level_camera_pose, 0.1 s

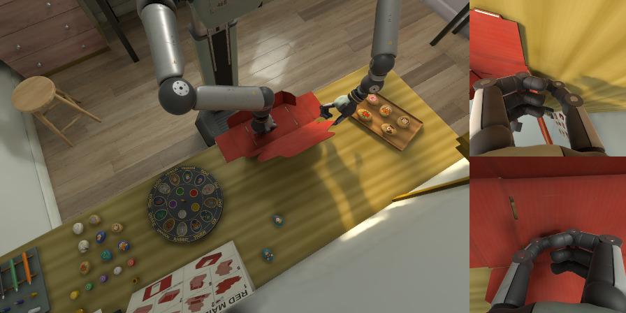R 85 960 460, 6 100 3, 87 -7 49, 0, tips 0 2 142, 23 11 108, 0 12 108, -23 11 108. L 371 934 491, -50 83 -25, 56 9 -82, 0, tips 0 0 146, 23 -11 109, 0 -11 108, -23 -11 109. Base. Camera 976, -3 94 34, 100 4 0
R521740365506600503587493549000t500500500i500500500m500500500r500500500 L593734373450583475556509418000t500500500i500500500m500500500r500500500 B500500500

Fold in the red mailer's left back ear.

R520745365504600503587495549025t500467511i500500499 L589735368449582475546502411000i500499501
